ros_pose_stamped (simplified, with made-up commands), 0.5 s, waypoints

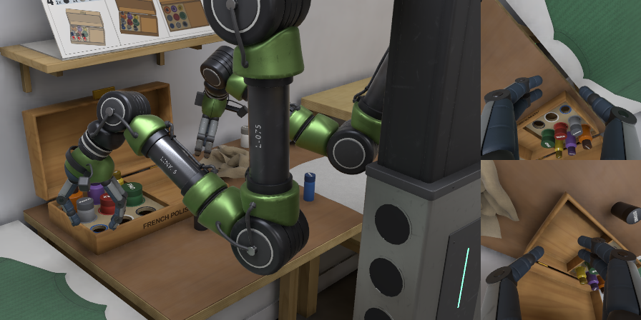R 562 -36 960, 14 17 -98, -73 68 2, 52, tips 0 -35 145, 12 34 146, -12 34 147. L 399 350 954, 4 -2 -100, 64 76 1, 56, tips 0 37 145, 12 -36 147, -12 -36 147. Base. Camera -590 818 1527, 70 -59 -39, -64 -77 1
right_pose: {position: {x: 0.5618, y: -0.0363, z: 0.9603}, orientation: {x: -0.398, y: 0.911, z: 0.051, w: 0.097}}
right_gripper: {position: 0.0518}
right_thumb: {thumb_x: 0.0000, thumb_y: -0.0350, thumb_z: 0.1449}
right_index: {index_x: 0.0115, index_y: 0.0338, index_z: 0.1463}
right_middle: {middle_x: -0.0115, middle_y: 0.0340, middle_z: 0.1465}
left_pose: {position: {x: 0.3991, y: 0.3505, z: 0.9543}, orientation: {x: 0.343, y: 0.939, z: -0.004, w: 0.021}}
left_gripper: {position: 0.0561}
left_thumb: {thumb_x: 0.0000, thumb_y: 0.0370, thumb_z: 0.1452}
left_index: {index_x: 0.0115, index_y: -0.0361, index_z: 0.1467}
left_middle: {middle_x: -0.0115, middle_y: -0.0362, middle_z: 0.1468}
base: {forward: 0.0000, left: 0.0000, turn_left: 0.000}

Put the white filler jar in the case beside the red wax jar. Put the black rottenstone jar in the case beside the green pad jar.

right_pose: {position: {x: 0.5714, y: -0.1578, z: 0.9581}, orientation: {x: -0.384, y: 0.920, z: 0.030, w: 0.067}}
right_gripper: {position: 0.0567}
right_thumb: {thumb_x: 0.0000, thumb_y: -0.0369, thumb_z: 0.1449}
right_index: {index_x: 0.0115, index_y: 0.0371, index_z: 0.1462}
right_middle: {middle_x: -0.0115, middle_y: 0.0364, middle_z: 0.1465}
left_pose: {position: {x: 0.4067, y: 0.2778, z: 0.9561}, orientation: {x: 0.388, y: 0.922, z: -0.004, w: 0.018}}
left_gripper: {position: 0.0559}
left_thumb: {thumb_x: 0.0000, thumb_y: 0.0375, thumb_z: 0.1452}
left_index: {index_x: 0.0115, index_y: -0.0364, index_z: 0.1466}
left_middle: {middle_x: -0.0115, middle_y: -0.0365, middle_z: 0.1467}
base: {forward: 0.0000, left: 0.0001, turn_left: 0.000}
